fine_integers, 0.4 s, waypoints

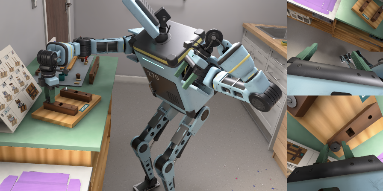R 661 -191 82, 1 0 -100, -8 100 0, 42. L 309 321 305, 44 -25 -86, -51 -86 0, 110. Base. Camera 1147 1027 765, -60 -66 -45, -77 64 8
66098,-19067,8158,-1220,31302,-54,4186,30898,32089,30477,28057,-7660,7601,11000,0,0,0

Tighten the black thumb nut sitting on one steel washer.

66122,-19046,8151,-1482,31291,-54,3386,30890,32094,30502,28057,-7659,7600,11000,5,5,0
